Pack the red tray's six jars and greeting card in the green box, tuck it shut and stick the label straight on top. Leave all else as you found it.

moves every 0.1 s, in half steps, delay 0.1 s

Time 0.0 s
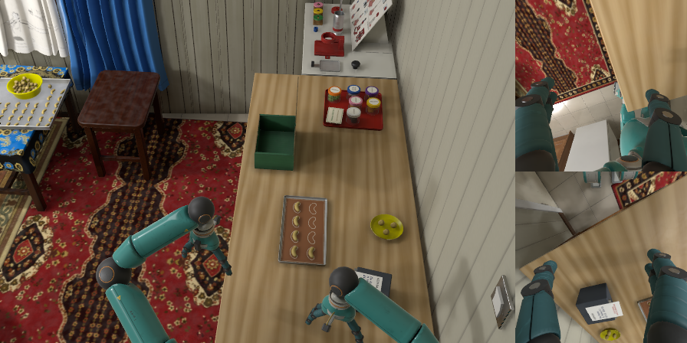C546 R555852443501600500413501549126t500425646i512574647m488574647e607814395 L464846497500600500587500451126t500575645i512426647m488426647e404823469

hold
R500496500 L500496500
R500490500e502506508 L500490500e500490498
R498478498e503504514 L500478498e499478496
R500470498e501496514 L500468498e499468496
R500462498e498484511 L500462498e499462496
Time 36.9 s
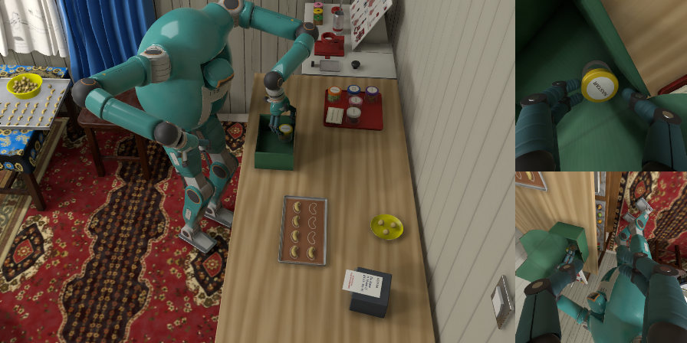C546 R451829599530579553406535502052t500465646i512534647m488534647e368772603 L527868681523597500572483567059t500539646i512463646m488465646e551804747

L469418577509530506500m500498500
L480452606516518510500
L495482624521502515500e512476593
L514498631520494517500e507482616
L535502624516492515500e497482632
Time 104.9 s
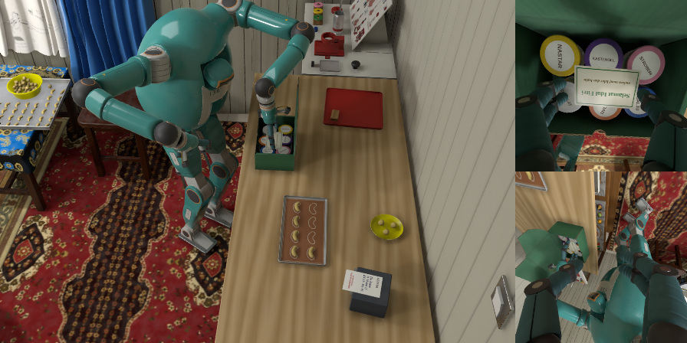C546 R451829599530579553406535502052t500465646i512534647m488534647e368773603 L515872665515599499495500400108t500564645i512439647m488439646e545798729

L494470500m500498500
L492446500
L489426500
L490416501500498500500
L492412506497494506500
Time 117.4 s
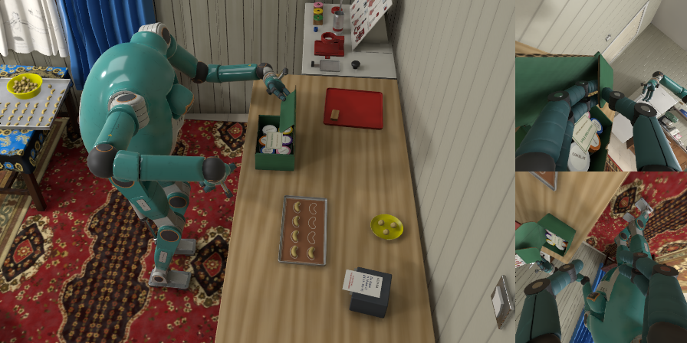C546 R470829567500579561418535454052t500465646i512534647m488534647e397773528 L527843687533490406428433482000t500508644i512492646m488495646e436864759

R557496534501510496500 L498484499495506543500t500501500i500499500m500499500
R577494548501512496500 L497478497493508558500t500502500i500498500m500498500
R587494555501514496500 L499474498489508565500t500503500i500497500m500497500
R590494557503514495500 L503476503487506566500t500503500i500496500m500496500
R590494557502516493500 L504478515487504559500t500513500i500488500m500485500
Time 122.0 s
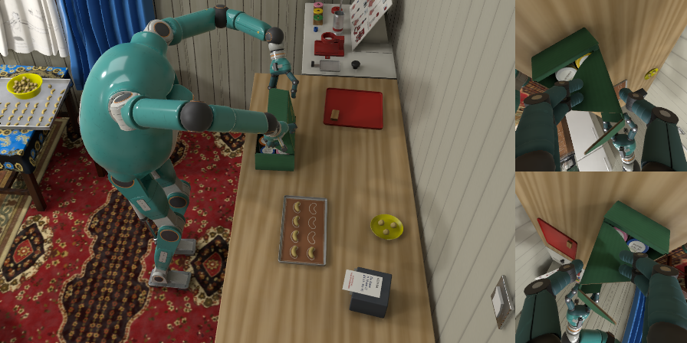C546 R523846636523577559415545473052t500465646i512534647m488534646e458761562 L528845692515577438581454463053t500535646i512466647m488465647e462808779

R498500515499486502500 L499500488502512501500
hold
Lm500501500
R500500500
Rm500499501 Lm500502500
hold
Rt500501500m500498501 L500502500m500503500
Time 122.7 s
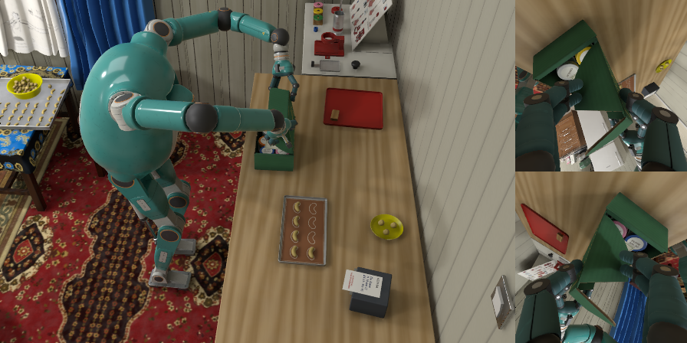C546 R523846638516578560417543465053t500464646i512534647m488536647e461765564 L528845689509578438578456456053t500535646i512466647m488464647e466809775

R496506501500498500500t500501499m500498500 L496506499500502500500
R492512502499496498500 L491514498500506500500
R485524504499490498500m500498499 L482524496502512499500t500499500m500503500
R477532506499486496500 L478532496501516498500m500503499
R474538505498488494500t500501500 L474538497501514496500
R474540503498492492500m500499500 L473540499500508494500t500498499
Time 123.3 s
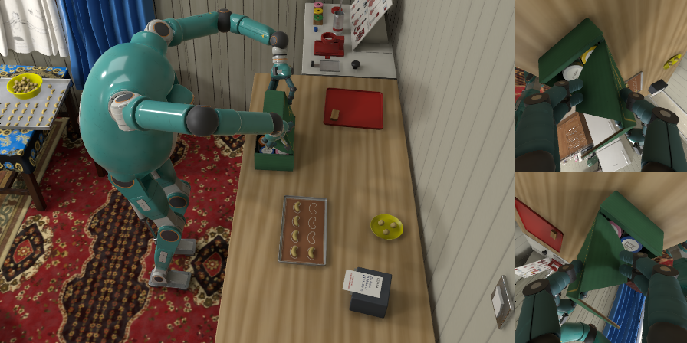C546 R519851639513578561421545459052t500464645i512534647m488534646e462768563 L524850689504578438573455448053t500536646i512466647m488466647e465812775

R474540503498496492500t500502500 L473540501500506492500
R476538502499496490500 L475538500499504490500t500497499
R482528503500496492500 L481530499500502492500
R488520501498498494500m500498500 L487520499500502494500m500502500
Lt500497500
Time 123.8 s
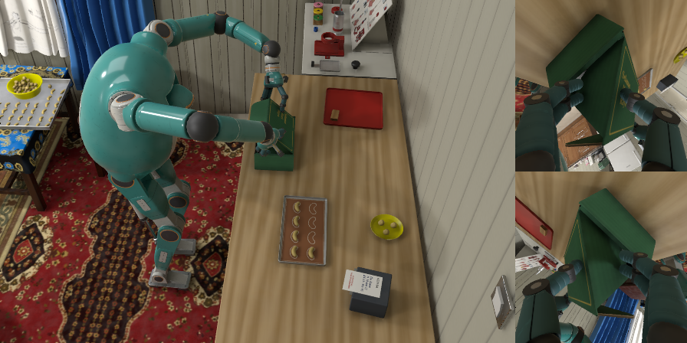C546 R513860640516578561427551455052t500465645i512534647m488535647e462771561 L518859689508578438567450446053t500536645i512466647m488466646e460816779

R498504501
Rt500502501 Lt500497501
Lt500497501
Lm500502500
Lt500497500
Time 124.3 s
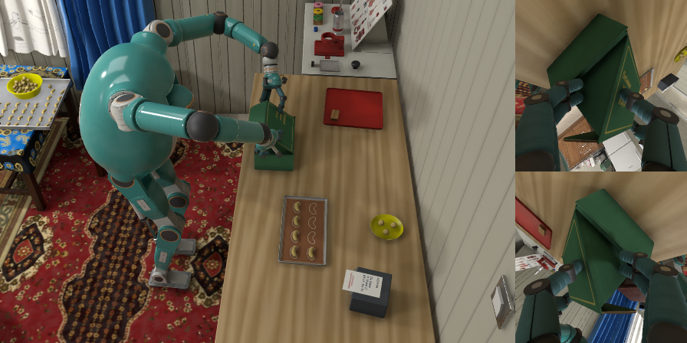C546 R513861640517578561427551455052t500465646i512534647m488534647e462771561 L517860689508578437566449445052t500535646i512466647m488466646e460816779

L500500500t500501500i500496500m500498500
L500490508t500508500i500491500m500492500
Rm500497500 L501476518t500510500m500490500
L490452525502500506500m500491500
Rt500501499m500497499 L473434522502500514500
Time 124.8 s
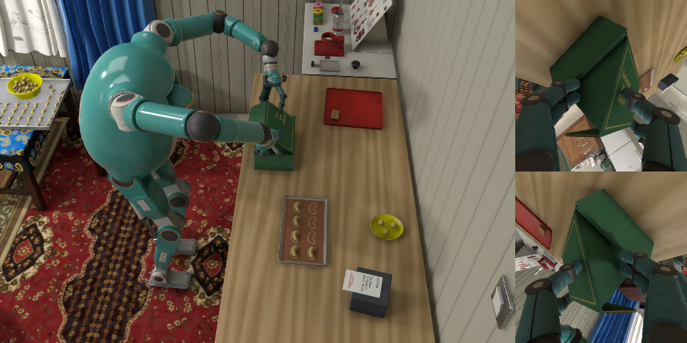C546 R513861639517578561427551455052t500465646i512534647m488534647e462771561 L517857692508578438567450445066t500542646i512459647m488458647e459813781

L453428502502500524500t500501500m500499500
L437434475502500531500m500501500e511460495
L444454438502500522500
L462478413501500512500
Rt500502500 L479504406m500501500
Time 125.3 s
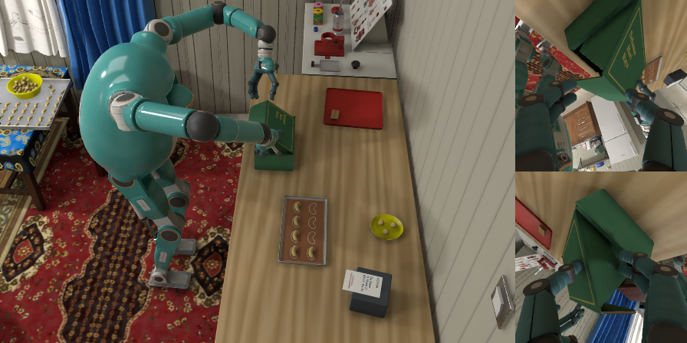C546 R513861639517578560427551455052t500464645i512534647m488533646e462771561 L504841685493579440575464444070t500544646i512458647m488456647e464805778

Rt500503500 L493516419
Rm500499501 L506532453
L519544485
Rm500500501 L529548499
L531544500
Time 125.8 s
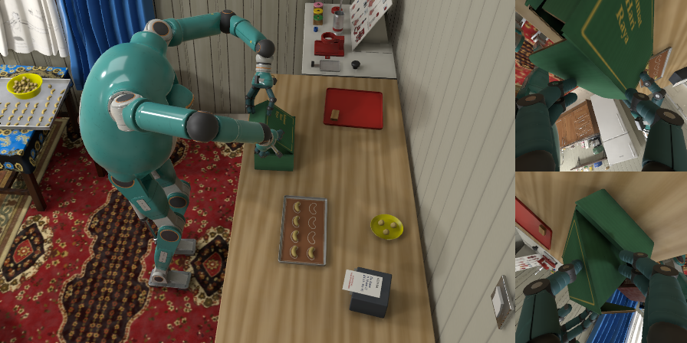C546 R513861639517578561427551455052t500465645i512534647m488533647e462771561 L504848671491579440575466444070t500544646i512457647m488457647e470811769

L527534499
L521520501
L511510501
Rm500499499 L504504501
hold
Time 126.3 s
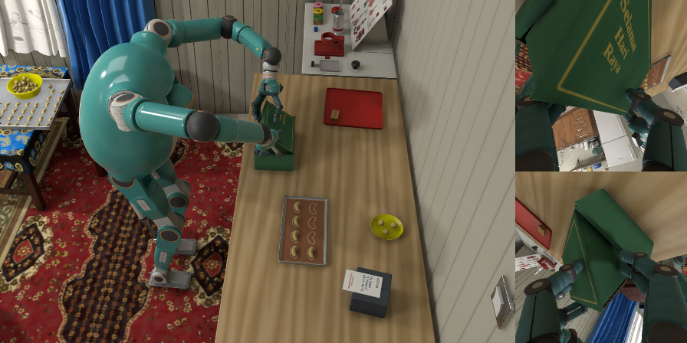C546 R513861640517578560427551455051t500466646i512534647m488534647e462771562 L509854671491579440576466444071t500544646i512456647m488457647e470814767

hold
R500494494t500497500i500504500m500502500 L499504498t500495500i500501500m500505500
R500488485t500496500m500503500 L497508497499500498500i500501500
R497476474 L495514497i500501500m500505500
R495468464 L493520498t500500499m500501500
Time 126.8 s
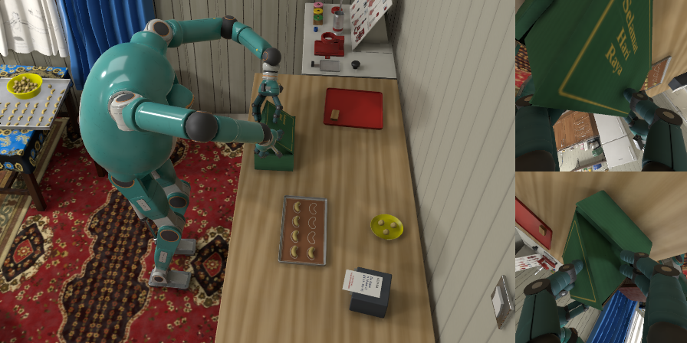C546 R513859638517578560427551454056t500463646i512537647m488536647e459769559 L509855671492579439575465444066t500541646i512456647m488460647e470814767

R488460456 L489524499t500495499i500505500m500503500
R481452451 L487522499i500506500
R471444448 L487516499t500494500i500507500m500503500
R468442449 L489512499
R473454460 Li500505500
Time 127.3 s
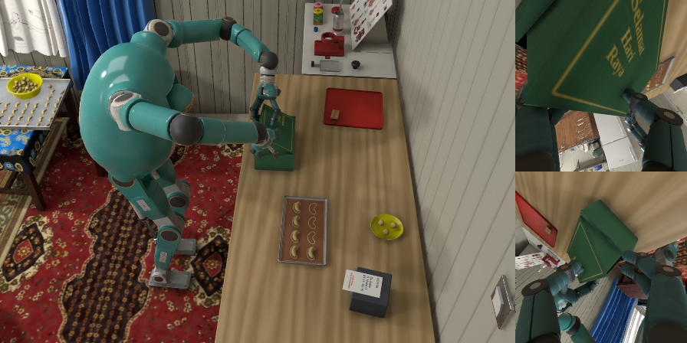C546 R507846625517578560427551455058t500462645i512537647m488537647e446763548 L507859670493579439575464445063t500540645i512457647m488463647e469816768

R482470472
R490486486 Li500503500
L498502501
hold
hold
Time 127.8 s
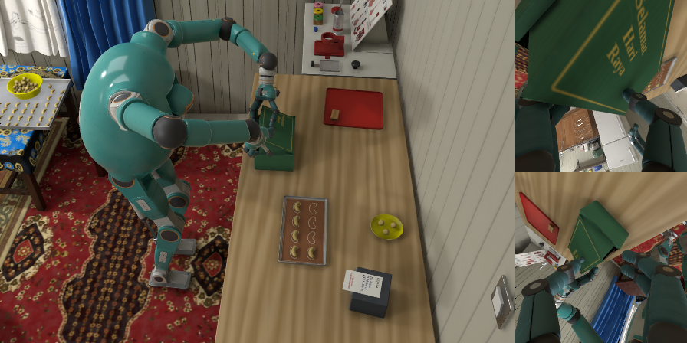C546 R504841620517578560427551455058t500462645i512537647m488537647e441761545 L506860671492579439575465445063t500541645i512458647m488464647e469816768

Lt500496500i500502500
Lt500499500i500501500
Lt500501500i500499500m500499500
Lt500502500i500497500m500497500
Lt500503500i500496500m500496500
Lt500503500i500496500m500495500
Lt500503500i500499500m500497500
Li500501500
Lt500502500i500501500
L498502501t500501500
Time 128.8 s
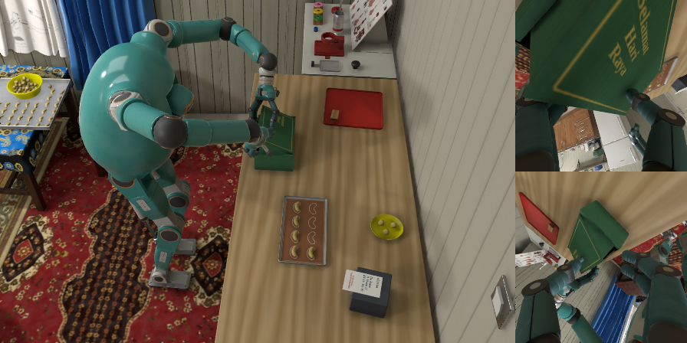C546 R504841620517578560427551455058t500462645i512537647m488537647e441761545 L506860671492579439575465444071t500545645i512456647m488459647e469816768

L494506502m500497500
L489512505t500499500
L483518507m500497500
L481524505
L485528504t500495500
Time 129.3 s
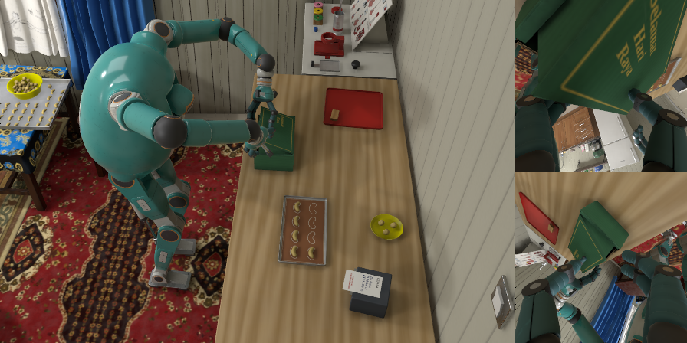C546 R504841620517578560427551455058t500462645i512537647m488537647e441761545 L503863671492579439575464445076t500549645i512456647m488457647e467818770

L488530503
L492530502t500494500
L494530502t500493500
L496528501
L498522501t500494500
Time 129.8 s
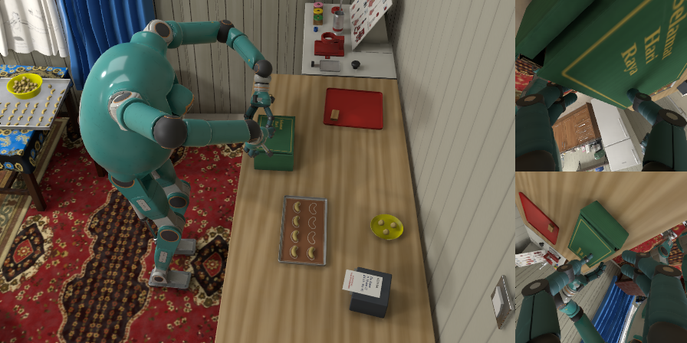C546 R504841620517578560427551455058t500462645i512537647m488537647e441761545 L502870672492579439575465445073t500546645i512456647m488456647e465821771

L498514501
L498508501
hold
hold
L495488505
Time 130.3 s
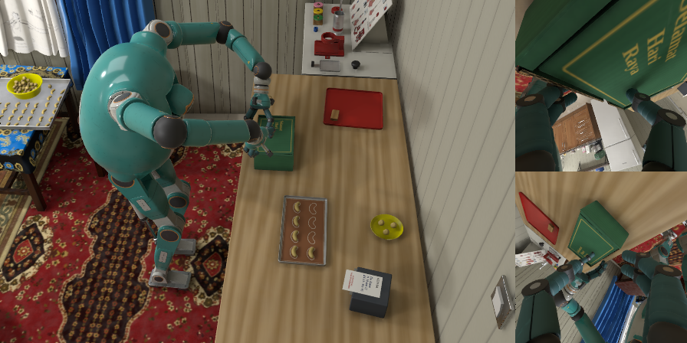C546 R504841620517578560427551455058t500462645i512537647m488537647e441762545 L501872672493579439575464445072t500545645i512456647m488456647e465822771

L493466512t500495501
L503436526501500502500t500498501
L514420544t500502500
L537424560501502502500t500504500
L555440572
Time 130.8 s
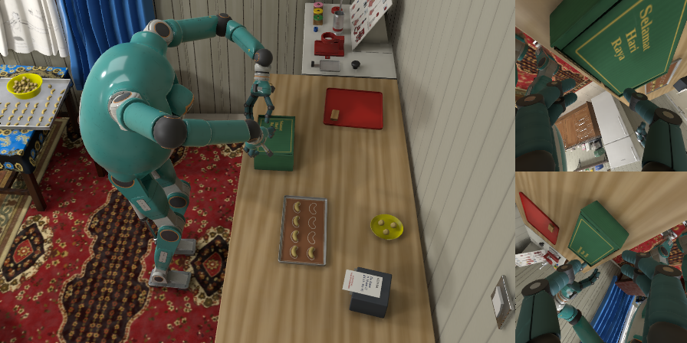C546 R504841620517578560427551455058t500462645i512537647m488537647e441761545 L504857681491579440575465444070t500543646i512456647m488456647e463813776

L564450576
L561454573
L547464558
L531476537
L515490519
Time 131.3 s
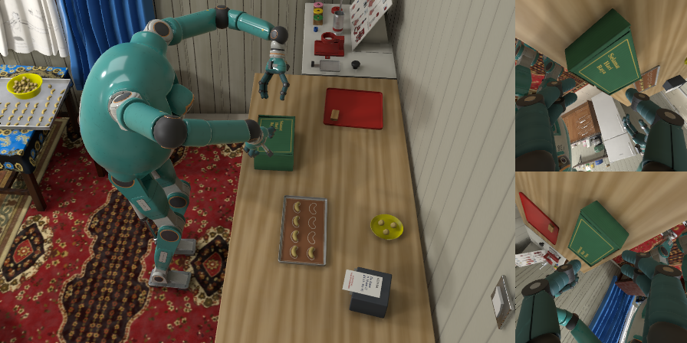C546 R504841620517578560427551455058t500462645i512537647m488537647e441761545 L517846697491579439575466444072t500545646i512456647m488456647e463808778

hold
hold
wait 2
R502502499499500498500
R504502499499498496500
R506502498497496495500
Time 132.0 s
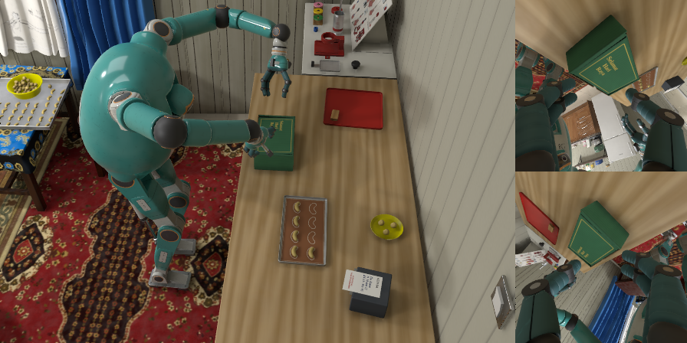C546 R504841620518578560428552454058t500462645i512537647m488537647e441762545 L518846698491579440575466444072t500545646i512456647m488456647e463807778

R510502497495494491500
R514502496494494487500
R517502495493492483500
R520500497490490480500e501506498
R522500496490488478500
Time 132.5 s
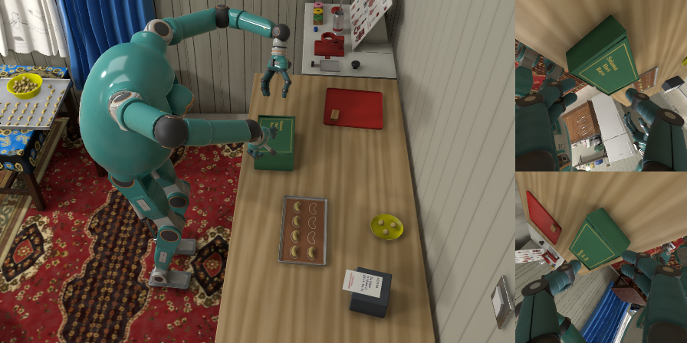C546 R508841619523578558437557447058t500462645i512537647m488537647e442762545 L518846698491579440575466444072t500545646i512456647m488456647e463807778

R524500496489486474500
R528496497488484472500
R529496499488482470500e504508499
R531494500487482466500e504508499
R533490501486480462500e501506498 L502500499
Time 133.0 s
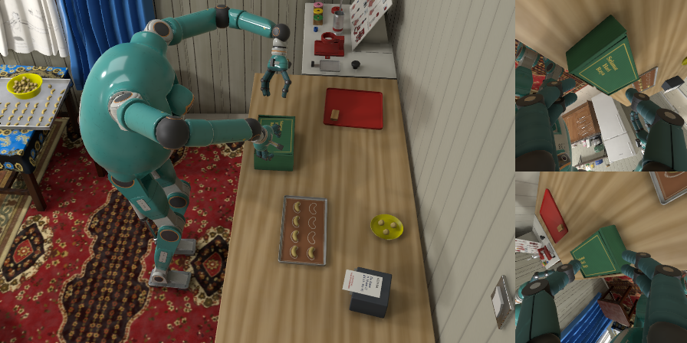C546 R515841618535577554461564433058t500462645i512537647m488537647e443764545 L518846698491579440575466444072t500545646i512456647m488456647e463807778

R535482505485476460500e504506501
R533482508485474459500e504508499
R534478512484474457500e504508499
R531474516484472455500e506510500
R530468519483470451500e504506501
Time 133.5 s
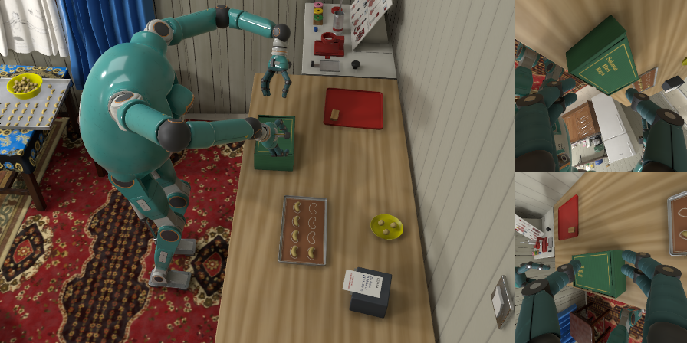C546 R525836620551568553503560420058t500462645i512537647m488537647e444766545 L518845698491579440575466444072t500545646i512456647m488456647e463807778

R527466522482468449500e504508499
R522462527482466449500e504508499
R515460533482462447500
R510458537481460445500
R502458539481460443500
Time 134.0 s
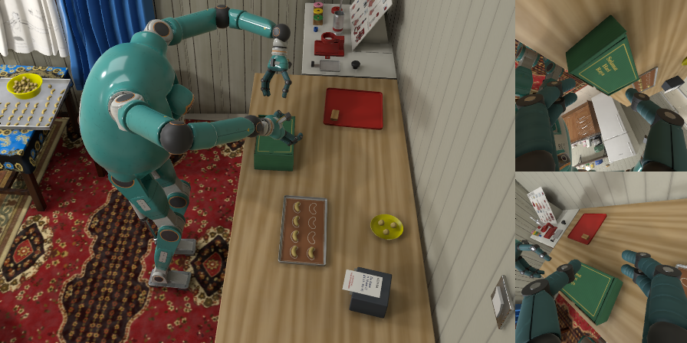C546 R531825628561550562553533422058t500462645i512537647m488537647e445767545 L518846698491579440575466444072t500545646i512456647m488456647e463807778

R494462541481460443500
R487462543481458443500
R477464546478454442500e505500505
R469470546478454442500e504510499
R460480544476452442500e506516498
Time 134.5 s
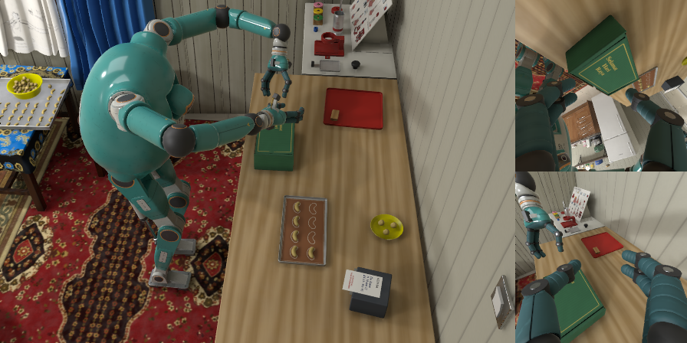C546 R527814640554531578584482449058t500462645i512537647m488537647e446771545 L518845698491579440575466444072t500545646i512456647m488456647e463807778

R455486541476452440500e506516498
R450492538476450440500e506514500
R447500533474450441500e507512502
R445512525472450443500e504512499
R445520519472450443500e503514497
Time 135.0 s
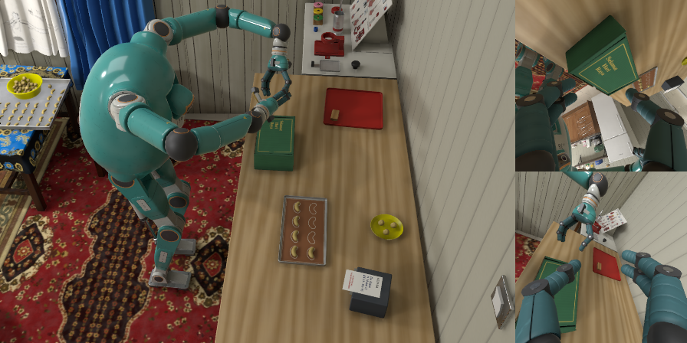C546 R514812650531527591571430496058t500462645i512537647m488537647e448774545 L518845698491579440575466444072t500545646i512456647m488456647e463807778

R447530510470450444500e504514499
R449536503468452444500e504514499
R455542495467452445500e504512499
R463552487465454447500e504514499
R471552479466454449500e504512499 L500498500
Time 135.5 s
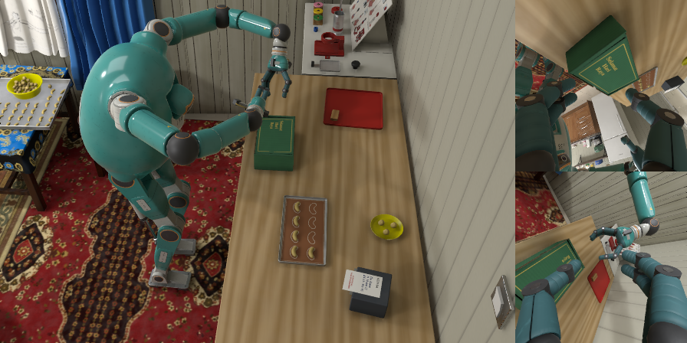C546 R501820652509541591525411538058t500462645i512538647m488537647e448777544 L518846698491579440575466444072t500545646i512456647m488456647e463808778

R480554470464456450500e502512499
R491558465462458452500e504514499
R500550461462460452500e502510499
R508554454461462455500e504514499
R518548450459466455500e501512498
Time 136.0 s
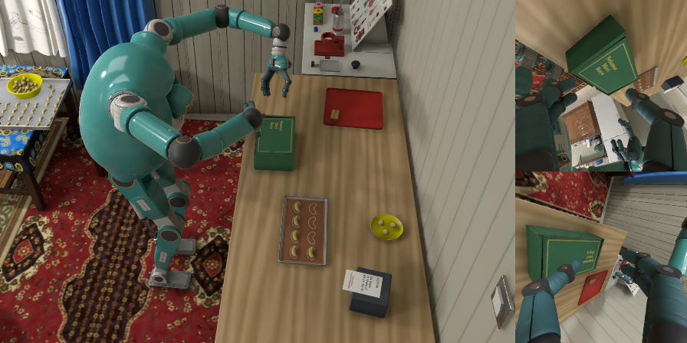C546 R497837642501570572461435564058t500462645i512538647m488537646e449782544 L518846698491579440575466444072t500545646i512456647m488456647e463807778

R527542445459468457500e502512499
R534536441458472460500e502510499
R540530440458474460500e502510499
R543522443459476461500e502512499
R547512442461480463500e500510500
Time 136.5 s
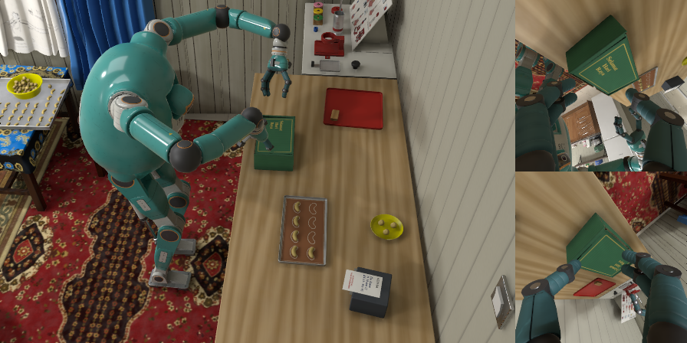C546 R504847628514587546428478565058t500462645i512538647m488537646e450784544 L518846698491579440575466444072t500545646i512456647m488456647e463808778

R548506441462482465500e499510498
R548502441462486467500e502510499
R548496446463488469500e502510499
R548486448465490470500e500508500
R545484451466492474500e500510500
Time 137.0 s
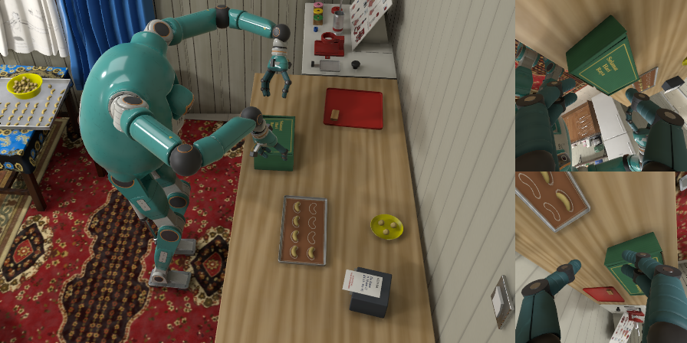C546 R519847611540590516418528550058t500462645i512538647m488537646e449788543 L518845698491579440575466444072t500545646i512456647m488456647e463807778

R541480454469494475500e502510499
R538478457470494475500e500508500
R535476460471496477500e499508498
R531470463473498478500e500504500
R526478466477500483500e502508499
